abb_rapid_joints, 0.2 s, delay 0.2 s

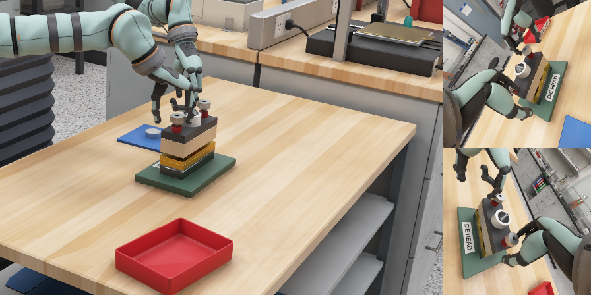R joints 60 32 -47 73 76 -68 25, 607 -88 142, 0 0 -100, 80 60 0, 30, tips 13 10 105, 12 70 106, 6 36 62. L joints 51 23 -38 86 60 -84 44, 562 46 141, 0 0 -100, -87 50 0, 30, tips 13 -9 105, 12 -68 106, 6 -36 62. Torso joints 309. Base. Camera 1242 -1230 619, -39 84 -38, 89 45 8
T_ROB_R: MoveAbsJ [59.7,32.0,-47.0,72.7,75.6,-68.3,25.1], vmax, fine, tool0;
T_ROB_R: g_MoveTo 30.1;
T_ROB_R: Set_thumb [12.8,10.2,104.7];
T_ROB_R: Set_index [11.6,69.6,105.7];
T_ROB_R: Set_middle [5.6,36.2,61.9];
T_ROB_L: MoveAbsJ [50.7,23.3,-37.7,85.6,60.5,-84.3,43.7], vmax, fine, tool0;
T_ROB_L: g_MoveTo 29.9;
T_ROB_L: Set_thumb [13.0,-9.4,104.8];
T_ROB_L: Set_index [12.3,-67.5,105.6];
T_ROB_L: Set_middle [5.5,-36.2,62.1];
Set_torso [308.7];
Set_base [0.0,0.0,0.0];

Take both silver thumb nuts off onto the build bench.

T_ROB_R: MoveAbsJ [60.7,30.4,-47.5,71.5,74.7,-68.3,25.9], vmax, fine, tool0;
T_ROB_R: g_MoveTo 30.0;
T_ROB_R: Set_thumb [13.1,9.3,104.6];
T_ROB_R: Set_index [12.5,69.0,105.7];
T_ROB_R: Set_middle [5.5,36.2,62.0];
T_ROB_L: MoveAbsJ [57.3,19.0,-37.4,71.3,60.7,-78.6,36.7], vmax, fine, tool0;
T_ROB_L: g_MoveTo 30.2;
T_ROB_L: Set_thumb [13.4,-8.6,104.7];
T_ROB_L: Set_index [12.6,-67.8,105.7];
T_ROB_L: Set_middle [5.5,-36.2,61.9];
